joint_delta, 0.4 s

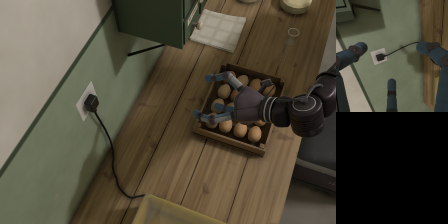R joints -67 130 135 -65 -76 -58, 547 618 328, 90 -13 -41, -23 65 -72, 90, tips 0 -53 146, 46 26 147, -46 26 147. Torso joints 749. Camera 406 1142 1139, 24 -47 -85, -92 -38 -4

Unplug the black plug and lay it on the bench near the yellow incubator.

R473516516361549464501t500499500i500500500m500500500
